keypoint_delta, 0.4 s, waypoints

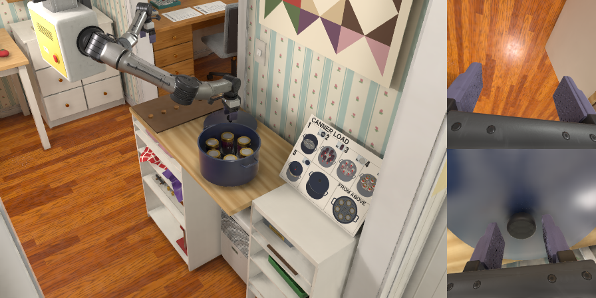R 33 1175 1779, 0 100 0, -42 0 91, 51. L -452 1059 2428, 0 100 0, 66 0 -76, 94. Base. Camera 2083, 0 62 79, 100 0 0

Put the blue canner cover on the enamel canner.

R499516499485499536518500464 L500500500 B500500500
